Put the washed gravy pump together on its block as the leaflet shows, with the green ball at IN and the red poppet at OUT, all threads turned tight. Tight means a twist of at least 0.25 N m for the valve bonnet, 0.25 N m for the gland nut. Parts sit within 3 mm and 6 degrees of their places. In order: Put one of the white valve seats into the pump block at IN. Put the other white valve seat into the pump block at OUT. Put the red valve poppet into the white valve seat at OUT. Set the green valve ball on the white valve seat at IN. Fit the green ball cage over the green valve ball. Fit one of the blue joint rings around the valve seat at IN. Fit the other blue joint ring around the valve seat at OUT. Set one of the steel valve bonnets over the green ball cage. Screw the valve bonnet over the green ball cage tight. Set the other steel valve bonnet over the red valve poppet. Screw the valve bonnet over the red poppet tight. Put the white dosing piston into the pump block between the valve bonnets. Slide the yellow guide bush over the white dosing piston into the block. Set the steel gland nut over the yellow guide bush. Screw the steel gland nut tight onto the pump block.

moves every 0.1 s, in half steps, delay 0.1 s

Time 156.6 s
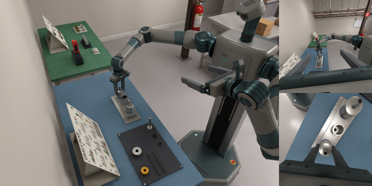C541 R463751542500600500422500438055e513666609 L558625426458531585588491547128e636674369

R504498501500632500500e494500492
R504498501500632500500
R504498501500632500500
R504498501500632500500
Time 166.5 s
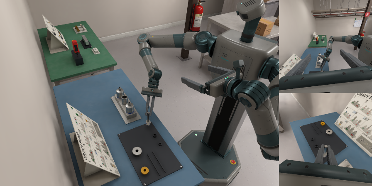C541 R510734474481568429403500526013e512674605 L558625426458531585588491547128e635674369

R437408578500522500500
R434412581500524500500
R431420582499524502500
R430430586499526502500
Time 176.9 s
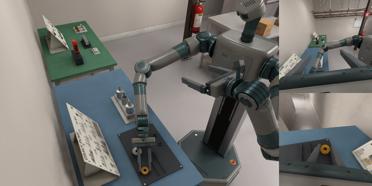C541 R506763393505560420400500494042e506685523 L559625426458531585588491547128e636674369

R505488504500500500490
R504474506500502500490
R499454521
R495438545500506500500
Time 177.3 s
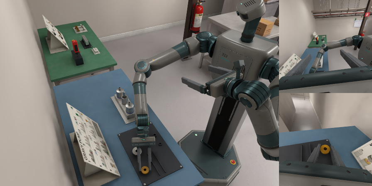C541 R506760393504560420400500495042e505684525 L559625426458531585588491547128e636674369

R485428573500510500500
R480428599500514500500
R473430615498514499500
R469432625498516499500e485482628
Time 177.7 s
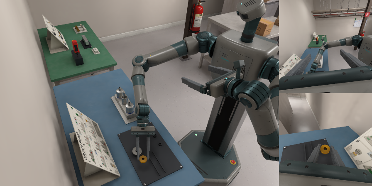C541 R502748408498560420400500502042e502684544 L559625426458531585588491547128e636674369

R469432627498516499500e490472628
R469434625500516500500
R469432625500516500500
R469434625500516500500
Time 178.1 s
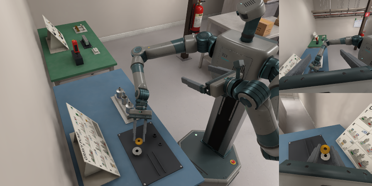C541 R497738427491559420401500511042e501680561 L558625426458531585588491547128e636674369

R469436627500516500500e514456619
R469440627500516500500e519452615
R468448629501518498500
R469460631501518498500
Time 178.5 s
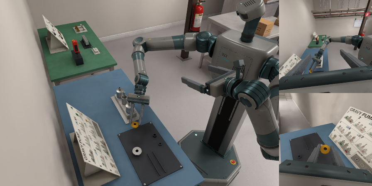C541 R490727451482559422402500522042e504672588 L558625426458531585588491547128e635674369

R469470633500518500500
R467480637500518500500
R465488638500518500500
R464494640500518500500
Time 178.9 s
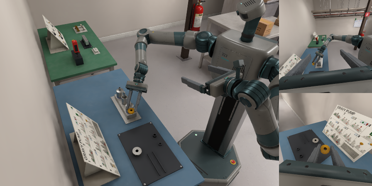C541 R484723474474559424405500533042e513666609 L558625426458531585588491547128e635674369

R464496640500518500500
R466496641500520500500
R467498639502520501500
R466498634502518501500
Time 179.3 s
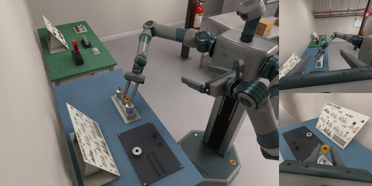C541 R478723498465559427410500543042e525659626 L558625426458531585588491547128e635674369

R471498621500516500500
R475498603500514500500
R481498578500512500500
R488498553e526490524
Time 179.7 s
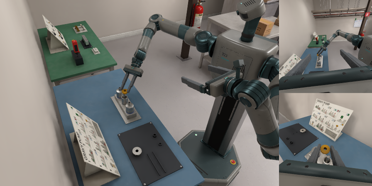C541 R473723516460559430413500550042e533653634 L558625426458531585588491547128e635674369

R495498532
R499496515500502500500
hold
hold
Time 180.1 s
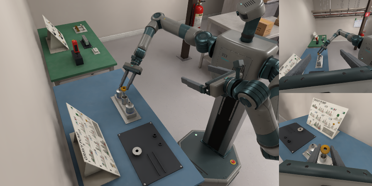C541 R472723521458560431415500552042e538651638 L558625426458531585588491547128e635674369

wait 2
R503498499
R501498496
hold
R503498497
hold
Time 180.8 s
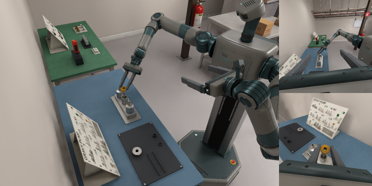C541 R471723521458560432415500553042e537652637 L558625426458531585588491547128e635674369

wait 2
R504502499
R504508499
R504516499
R504522501
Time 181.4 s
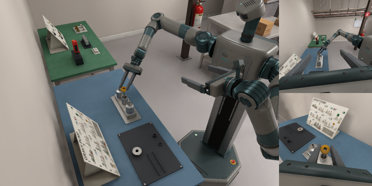C541 R472723521458560432415500552042e537652637 L558625426458531585588491547128e635674369

R504528501
R502532501
R503534499
R503536499
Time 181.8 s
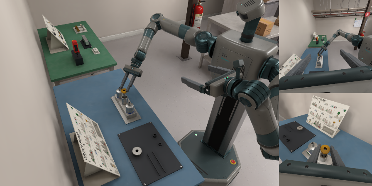C541 R472729521458560431415500553042e535654636 L558625426458531585588491547128e635674369

R504536499
R504534499
R504534501
R502534501
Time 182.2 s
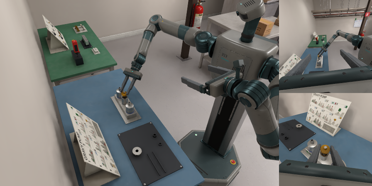C541 R472735521458559431415500552042e534655634 L558625426458531585588491547128e635674369

R504530499
R504522499
R504512499
hold
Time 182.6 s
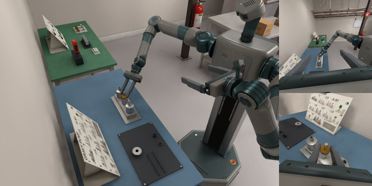C541 R472740521458560432415500553042e532657633 L558625426458531585588491547128e635674369

hold
hold
R504500499500500500512
hold
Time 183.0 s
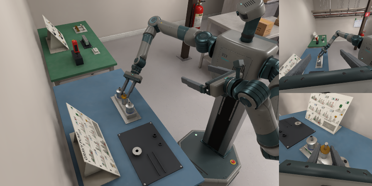C541 R472741521458559432415500553043e532657633 L558625426458531585588491547128e635674369

hold
hold
R502494501
R502476501
R503454499
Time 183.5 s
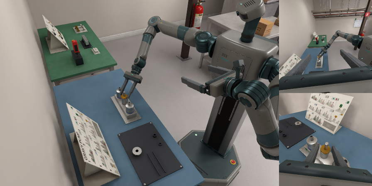C541 R472741521458560432415500553054e532657633 L558625426458531585588491547128e635674369

R505430491504498501500
R510418478508496503503
R518432449518490502500
R523458421527486503500
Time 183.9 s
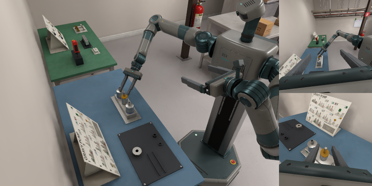C541 R472730519458561433414498552057e533654634 L558625426458531585588491547128e635674369

R527482397535480504500e421534422
R529496385539478503500e406538393
R531500380539474503500e402534375
R533502380539474503504e403528358
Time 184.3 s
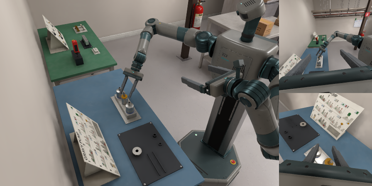C541 R476727502464573442409488540057e519660619 L558625426458531585588491547128e635674369

R533504380540472501500e408520345
R533508380540472501500
R532516382539472499500
R532526382537472498503
